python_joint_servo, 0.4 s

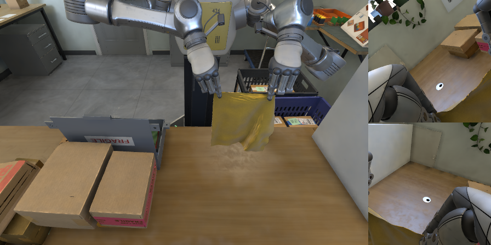R joints 94 53 -82 124 58 -63 108, 617 14 350, -1 38 -93, 100 3 1, 0, tips 17 44 136, 18 57 136, 7 48 68, -11 46 60. L joints 55 47 -30 128 47 -100 54, 632 167 353, 13 -3 -99, -97 20 -14, 0, tips 17 -41 136, 18 -55 136, 7 -47 78, -11 -44 69. Torso joints 697. Base. Camera 1099 -71 682, -72 -3 -69, -3 100 -1
right.servo_j([1.648, 0.928, -1.426, 2.164, 1.007, -1.094, 1.892])
right.gripper.move(0.000)
right.move_thumb(0.017, 0.044, 0.136)
right.move_index(0.018, 0.057, 0.136)
right.move_middle(0.007, 0.048, 0.068)
right.move_ring(-0.011, 0.046, 0.060)
left.servo_j([0.963, 0.814, -0.527, 2.227, 0.816, -1.743, 0.946])
left.gripper.move(0.000)
left.move_thumb(0.017, -0.041, 0.136)
left.move_index(0.018, -0.055, 0.136)
left.move_middle(0.007, -0.047, 0.078)
left.move_ring(-0.011, -0.044, 0.069)
torso.move(0.697)
base.move(0.000, 0.000, 0.000)

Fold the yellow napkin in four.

right.servo_j([1.648, 0.923, -1.426, 2.161, 1.005, -1.095, 1.894])
right.move_thumb(0.020, 0.070, 0.125)
right.move_index(0.022, 0.033, 0.126)
left.move_thumb(0.018, -0.048, 0.134)
left.move_index(0.019, -0.050, 0.134)
